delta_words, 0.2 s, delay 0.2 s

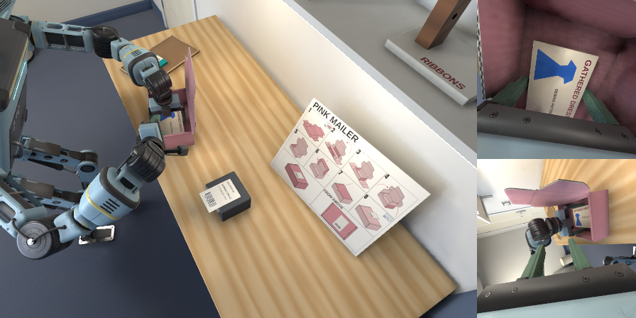R -244 696 568, -8 40 91, 9 91 -40, 44. L -277 915 772, 0 100 1, 97 0 23, 104. Base. Camera 1694, 0 84 54, 100 0 0

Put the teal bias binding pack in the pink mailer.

L up 11 away 1 open 6 B500500500
